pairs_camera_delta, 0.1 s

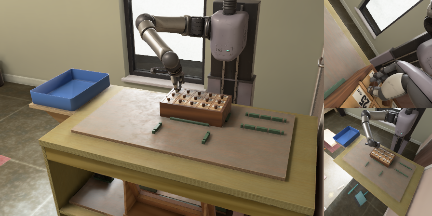R 71 -89 1521, 10 89 45, 33 -46 83, 8, tips 12 27 105, 20 46 106, 5 48 106, -8 36 47. Base. Camera 721, -3 -89 -46

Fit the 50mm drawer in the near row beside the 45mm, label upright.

position x=+0 y=-4 z=-2 grip=+3 thumb thumb_x=+0 thumb_y=-1 thumb_z=+0 index index_x=+0 index_y=+1 index_z=+0 middle middle_x=+0 middle_y=+1 middle_z=+0 ring ring_x=+0 ring_y=+0 ring_z=+0 | base forward=+0 left=+0 turn_left=+0.0
